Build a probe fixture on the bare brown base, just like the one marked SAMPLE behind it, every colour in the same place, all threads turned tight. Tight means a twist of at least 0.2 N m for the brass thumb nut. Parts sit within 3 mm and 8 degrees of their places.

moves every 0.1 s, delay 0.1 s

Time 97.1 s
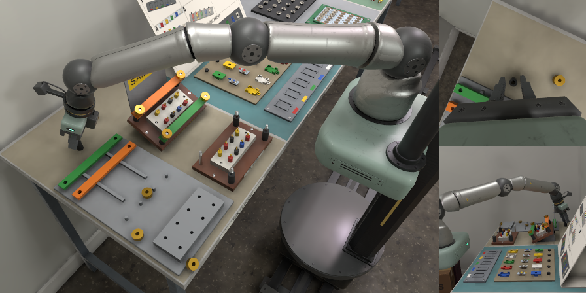C550 R408685404466594503507500600032e516615415

hold
hold
hold
R500500500499500500483
hold
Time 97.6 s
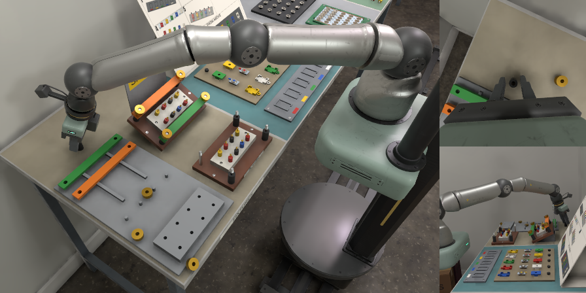C550 R408687404466594502507500600032e516616416

hold
R500500500500500501496
hold
hold
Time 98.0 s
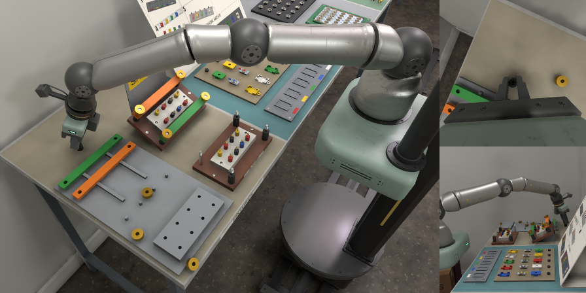C550 R408687404465594502507501600017e516615416

hold
hold
R501491500
R503481499
R514475497
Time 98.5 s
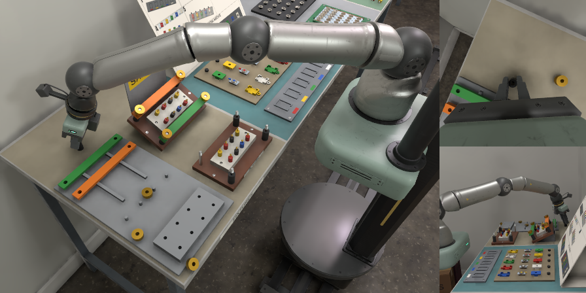C550 R408684404465594502507501600017e517611416

R526476495
R538475493
R549479491
R557483489
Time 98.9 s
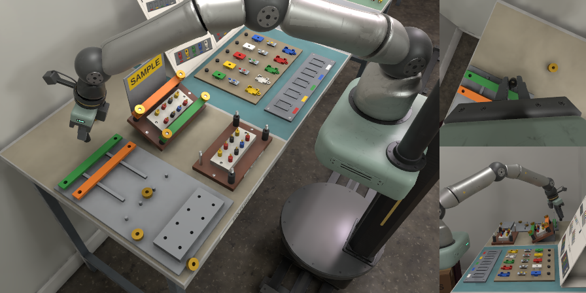C550 R418675402464593502507501600017e523591416

R561486489
R562489489
R563490488
R562492488
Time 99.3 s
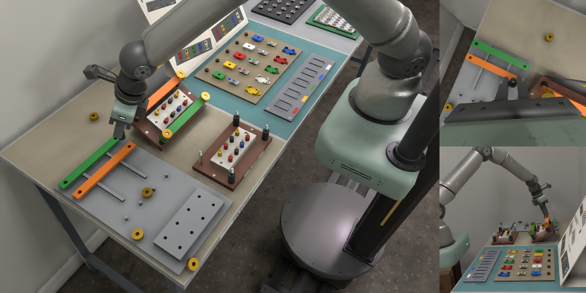C550 R447667397464593502507501600017e545561412

R562494489
R562496488
R560498488
R552500490
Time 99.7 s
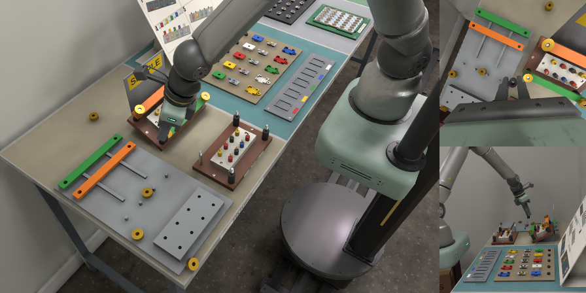C550 R474664392464593502507501600017e563549409

R539503493
R525508495
R511514497
R502515500
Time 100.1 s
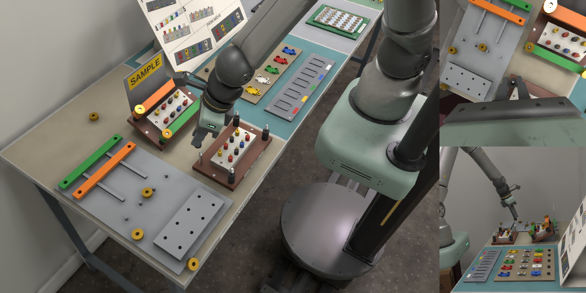C550 R489666389465594502507501600017e568546407

hold
R500502500
hold
R500500500500499500500
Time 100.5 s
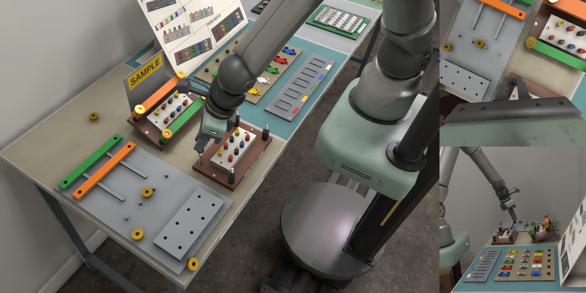C550 R489670389465594502507500600017e567547406

hold
hold
hold
hold
hold
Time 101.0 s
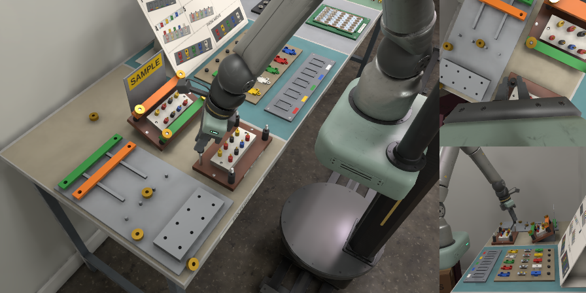C550 R489670389465594502506500600017e567547406

R499503500500501500500
R499507499
R500512499
R500516500
R500522500
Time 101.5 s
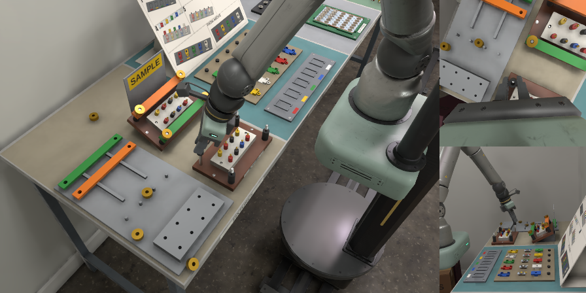C550 R489672389465594502507500600017e565548405

R500525500
R500521500
R500514500
R500506500
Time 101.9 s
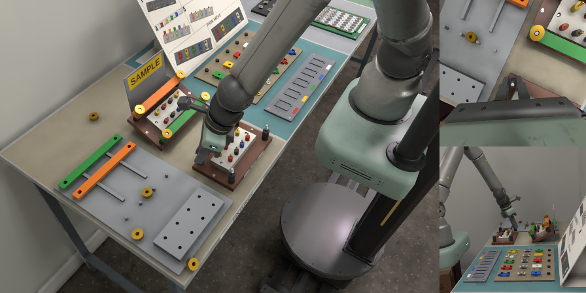C550 R489682389465594502507500600017e560553400

hold
hold
R500500500500500500519
R500498500
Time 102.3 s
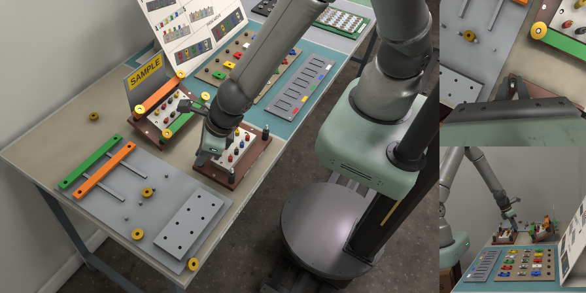C550 R489684389465594502507500600017e559554399

R500490500
R500481500
R495478500501497499500
R488481499502494498500
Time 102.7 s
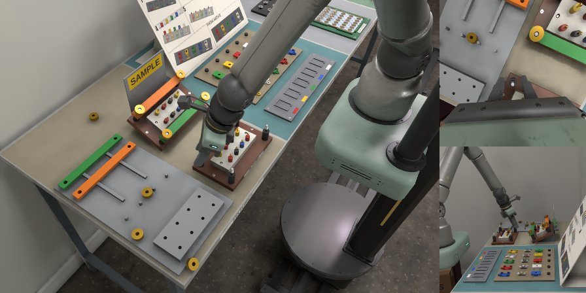C550 R489678389465594502506500600036e562551403

R472488498504487495500
R458494496506479492500
R444500495507472489500
R437502494507468489500
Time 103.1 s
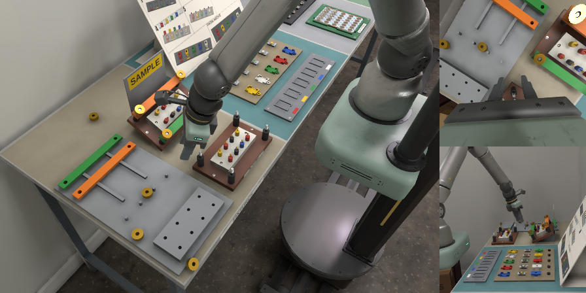C550 R474673387474596501481494598036e549558412

R437505495506468489500
R441506495504470490500
R449507495503474492500
R458507497502479494500
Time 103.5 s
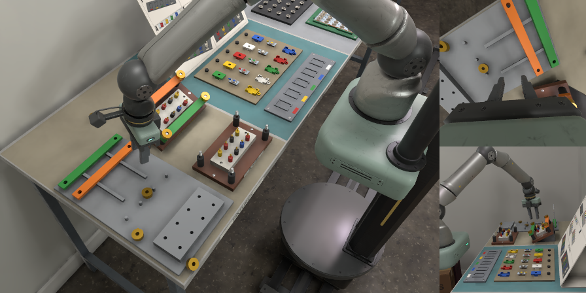C550 R448676385490600500438494578036e528582416

R464507496501481495500
R469509497500484495500
R476511497500488497500
R486508498500493499500
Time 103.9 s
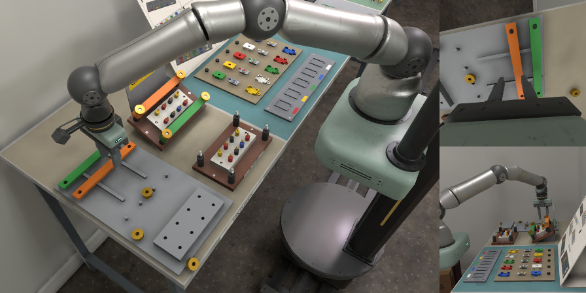C550 R434680384499600500419500559036e518608411

R494502499
hold
hold
hold
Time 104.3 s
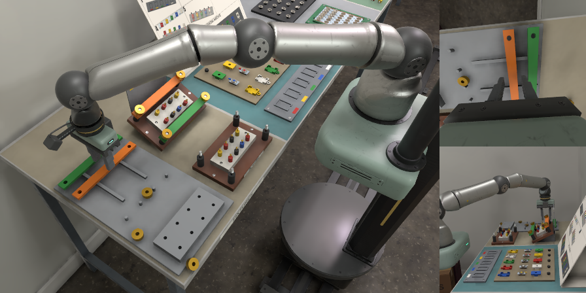C550 R431681384500600500417500556036e517612410

hold
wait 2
R500506500
R500512500
R500515500500500499500
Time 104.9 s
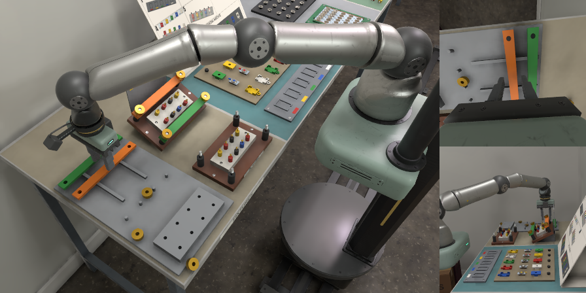C550 R431682384499600500417500556036e517612410

R500514500
R500509499
hold
R500500500
